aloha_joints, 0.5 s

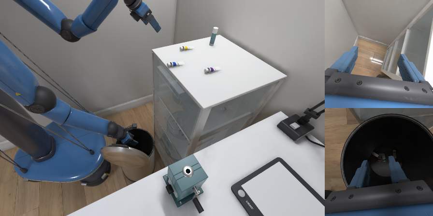R joints 9 2 40 24 -19 143, 411 -241 368, 44 6 -90, 12 -99 0, 46. L joints -28 35 97 -23 -99 -153, 657 1 923, 62 11 -78, 16 -99 -1, 94. Torso joints 525. Camera 334 -752 1227, 31 59 -75, 90 -44 3
[-0.496, 0.613, 1.688, -0.401, -1.727, -2.675, 1.00, 0.164, 0.034, 0.707, 0.414, -0.326, 2.492, 0.49, 0.525]

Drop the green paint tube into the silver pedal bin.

[-0.496, 0.613, 1.688, -0.401, -1.727, -2.675, 1.00, 0.153, -0.152, 1.185, 0.290, -0.553, 2.643, 0.88, 0.525]
